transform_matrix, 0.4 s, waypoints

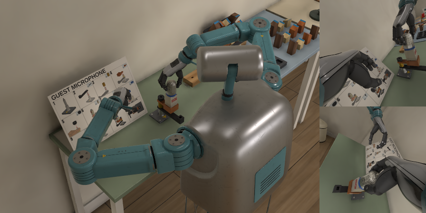R 456 -110 228, 0 0 -100, 52 85 0, 37, tips 15 21 124, 24 72 125, 6 73 125. L 507 98 223, 9 -45 -89, -75 56 -36, 37, tips 15 -20 125, 24 -73 125, 6 -73 125. Base. Camera -507 873 1379, 53 -50 -68, -69 -72 0
right matrix: -0.853 0.522 0.003 0.456 0.522 0.853 0.000 -0.110 -0.003 0.002 -1.000 0.228; gripper: 0.037; thumb: 0.015 0.021 0.124; index: 0.024 0.072 0.125; middle: 0.006 0.073 0.125
left matrix: -0.654 -0.750 0.094 0.507 -0.702 0.556 -0.446 0.098 0.282 -0.358 -0.890 0.223; gripper: 0.037; thumb: 0.015 -0.020 0.125; index: 0.024 -0.073 0.125; middle: 0.006 -0.073 0.125
base: 0.000 0.000 0.000

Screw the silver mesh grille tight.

right matrix: -0.512 0.859 0.001 0.456 0.859 0.512 -0.010 -0.110 -0.009 -0.004 -1.000 0.227; gripper: 0.022; thumb: 0.017 0.032 0.122; index: 0.023 0.068 0.124; middle: 0.006 0.068 0.124
left index: 0.023 -0.072 0.125
